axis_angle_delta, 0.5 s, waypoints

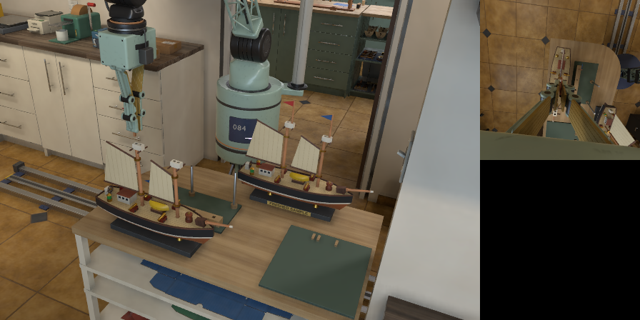R 834 -199 1157, 0 -1 -100, -96 28 0, 4. Base. Camera 1814 217 1635, -87 -12 -49, -16 99 4

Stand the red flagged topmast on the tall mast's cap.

position: 0.1 0.6 -0.4; gripper: 0.0
base: 0.0 0.0 0.0
